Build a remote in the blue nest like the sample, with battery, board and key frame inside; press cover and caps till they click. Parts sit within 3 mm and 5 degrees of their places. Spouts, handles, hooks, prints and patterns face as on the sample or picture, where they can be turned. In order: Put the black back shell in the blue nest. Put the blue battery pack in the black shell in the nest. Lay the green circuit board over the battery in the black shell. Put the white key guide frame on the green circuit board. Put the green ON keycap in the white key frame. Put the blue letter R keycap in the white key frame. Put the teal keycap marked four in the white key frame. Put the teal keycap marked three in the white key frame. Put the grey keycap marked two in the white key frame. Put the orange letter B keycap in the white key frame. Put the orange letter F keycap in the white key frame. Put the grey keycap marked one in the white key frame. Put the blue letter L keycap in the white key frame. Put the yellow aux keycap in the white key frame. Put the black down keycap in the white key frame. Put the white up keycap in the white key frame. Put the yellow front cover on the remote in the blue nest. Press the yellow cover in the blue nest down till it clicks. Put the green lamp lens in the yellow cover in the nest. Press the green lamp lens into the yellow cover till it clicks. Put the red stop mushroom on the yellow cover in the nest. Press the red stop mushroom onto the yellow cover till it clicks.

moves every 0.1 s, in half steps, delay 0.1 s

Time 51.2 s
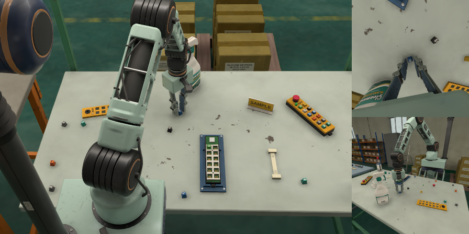C547 R493769506500600500425500434017e481632450

hold
hold
R500480500500500500497
R500458498500502500500
R504436487500510500500
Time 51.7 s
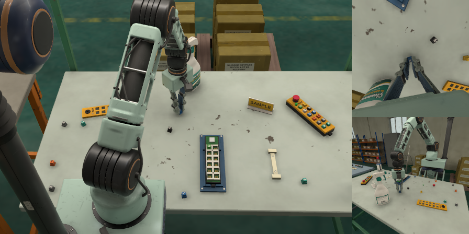C547 R493766506500600500425500434010e481631449

R515428474500518500500
R529440447500526500500
R540464424498530500500
R546484411498534500500
R549494406500534500500
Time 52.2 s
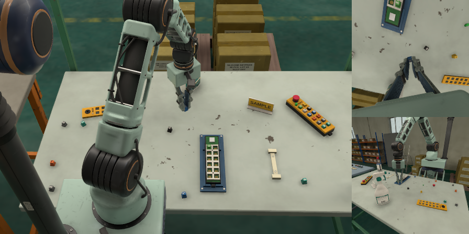C547 R499752496500600500414500449010e480619437

R549500404500534500500
R548502409498534500500
R549502404498534500500
R549500406498532500500
R549504406498534500500
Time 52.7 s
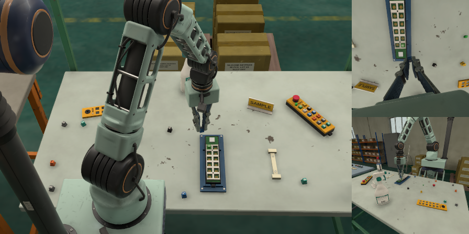C547 R513751467500600500402500482010e483611425

R546510411498532500500
R537524432500522500500
R524538452500514500500
R511540476
R503530494
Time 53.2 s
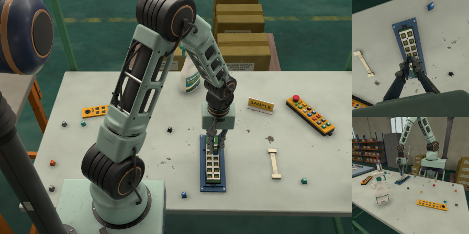C547 R522756449499600501400499504010e490610419

R500516502
R500506502
hold
R500500500
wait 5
R500502500498500500500
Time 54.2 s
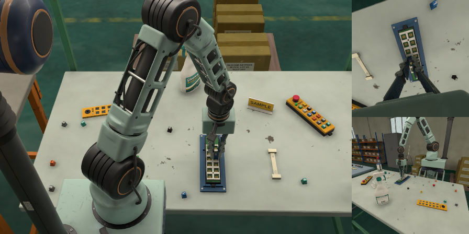C547 R523761449500600500400500504010e493613421

hold
R502504500
R502506498500502500500
R500508498
R500510500
